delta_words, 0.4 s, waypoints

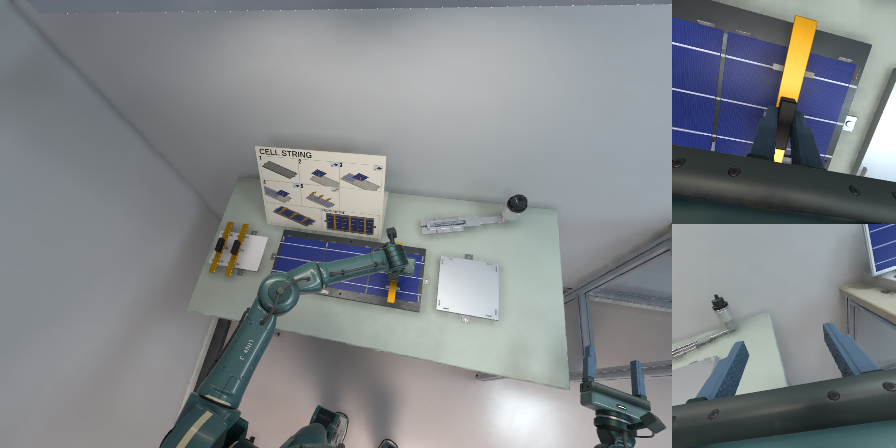R 510 911 71, 35 13 93, 93 4 -36, 82. L 40 1007 345, 4 98 20, 98 0 -21, 15. Base. Camera 1070, -13 88 45, 99 14 0

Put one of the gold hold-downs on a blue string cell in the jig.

R right 0 tipleft 1 L down 4 tipaway 0 close 15 B500500500
